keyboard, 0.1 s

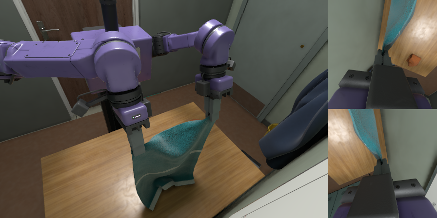R -35 346 204, 19 92 -33, 46 -38 -80, 4. L 174 346 325, 19 92 -33, -46 38 80, 6. Base. Camera 1597, 6 71 70, 100 -8 0

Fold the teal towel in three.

R> d6 r18 s9 k1 l1 x4 L> d7 r19 s10 k1 l1
